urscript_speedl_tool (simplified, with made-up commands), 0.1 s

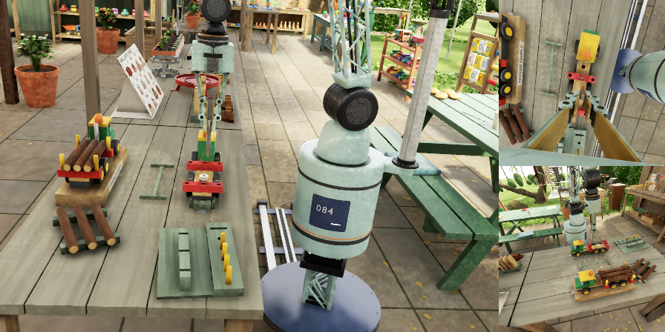R -89 445 1332, 0 100 -3, 99 0 10, 12. Base. Camera 667, 3 40 92, 100 -7 0

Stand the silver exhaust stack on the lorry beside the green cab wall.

speedl(in_tool([0.170, -0.019, 0.067, -0.04, -0.03, 0.14]), a=5)
rq_move(255)
set_base([0.000, 0.000, 0.00])
